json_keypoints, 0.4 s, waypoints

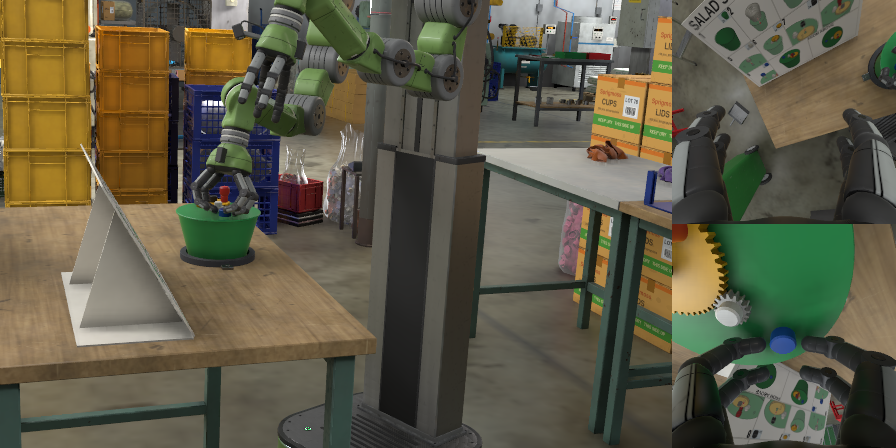R 547 13 113, 31 15 -94, -40 92 1, 34, tips 18 -25 131, 18 25 131, -18 25 131, -18 -24 131. L 631 247 370, 34 3 -94, -72 -63 -28, 126, tips 18 74 147, 18 -74 147, -18 -74 147, -18 74 147. Base. Camera 1699 1610 572, -66 -71 -23, -74 67 5
{"right": {"points": [509.1, -4.1, 225.8, 557.6, -11.5, 113.0, 535.9, 38.3, 113.4], "thumb": [18.4, -25.1, 130.9], "index": [18.4, 25.3, 130.7], "middle": [-18.4, 24.6, 131.0], "ring": [-18.4, -24.2, 131.1]}, "left": {"points": [590.1, 243.8, 483.3, 578.0, 200.9, 350.1, 683.4, 293.5, 390.8], "thumb": [18.4, 74.0, 146.6], "index": [18.4, -74.1, 146.5], "middle": [-18.4, -74.1, 146.5], "ring": [-18.4, 74.1, 146.5]}, "base": [0.0, 0.0, 0.000]}

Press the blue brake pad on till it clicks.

{"right": {"points": [509.4, -3.4, 240.1, 557.6, -10.1, 127.3, 535.9, 38.6, 127.7], "thumb": [18.4, -25.7, 130.9], "index": [18.4, 24.4, 130.7]}, "left": {"points": [590.0, 243.8, 483.3, 578.0, 200.8, 350.1, 683.4, 293.5, 390.9]}, "base": [0.2, 0.0, 0.000]}
